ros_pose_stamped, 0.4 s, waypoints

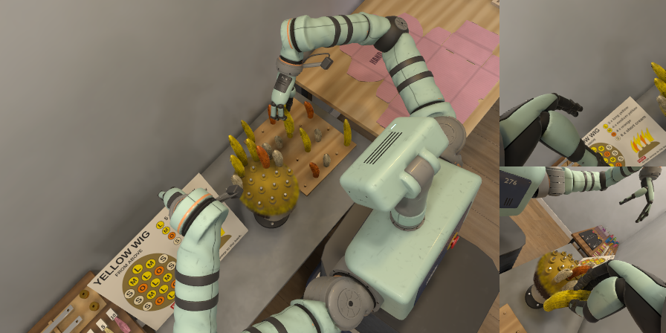R 444 -86 410, -5 0 -100, -4 100 0, 12, tips 14 29 103, 20 53 104, 6 55 105. L 419 275 540, 0 0 -100, -100 0 0, 81, tips 13 10 103, 18 -89 104, 3 -90 105. Base. Camera 93 340 1302, 34 -26 -91, -78 -61 -12
right_pose: {position: {x: 0.4440, y: -0.0865, z: 0.4098}, orientation: {x: 0.018, y: -1.000, z: -0.001, w: 0.023}}
right_gripper: {position: 0.0122}
right_thumb: {thumb_x: 0.0136, thumb_y: 0.0290, thumb_z: 0.1033}
right_index: {index_x: 0.0203, index_y: 0.0526, index_z: 0.1043}
right_middle: {middle_x: 0.0055, middle_y: 0.0550, middle_z: 0.1049}
left_pose: {position: {x: 0.4190, y: 0.2745, z: 0.5402}, orientation: {x: 0.707, y: -0.707, z: 0.000, w: 0.000}}
left_gripper: {position: 0.0806}
left_thumb: {thumb_x: 0.0127, thumb_y: 0.0103, thumb_z: 0.1033}
left_index: {index_x: 0.0178, index_y: -0.0890, index_z: 0.1043}
left_middle: {middle_x: 0.0034, middle_y: -0.0895, middle_z: 0.1052}
base: {forward: 0.0000, left: 0.0000, turn_left: 0.000}

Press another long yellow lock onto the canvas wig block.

right_pose: {position: {x: 0.4326, y: 0.0045, z: 0.4518}, orientation: {x: 0.016, y: -1.000, z: -0.003, w: 0.022}}
right_gripper: {position: 0.0000}
right_thumb: {thumb_x: 0.0149, thumb_y: 0.0468, thumb_z: 0.0960}
right_index: {index_x: 0.0186, index_y: 0.0447, index_z: 0.1025}
right_middle: {middle_x: 0.0049, middle_y: 0.0428, middle_z: 0.0996}
left_pose: {position: {x: 0.4197, y: 0.2751, z: 0.5398}, orientation: {x: 0.707, y: -0.707, z: 0.000, w: 0.000}}
base: {forward: 0.0009, left: 0.0001, turn_left: 0.001}
